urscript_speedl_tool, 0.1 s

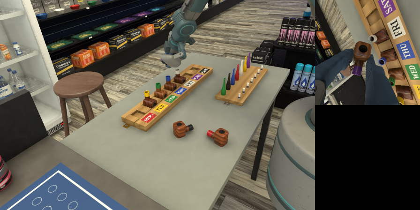R 20 426 980, -24 84 49, 7 51 -86, 37. Base. Camera 559, -4 55 84, 100 8 0

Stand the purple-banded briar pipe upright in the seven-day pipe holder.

speedl(in_tool([0.085, -0.065, -0.022, -0.10, -0.28, 0.69]), a=5)
rq_move(255)
set_base([0.000, 0.000, 0.00])
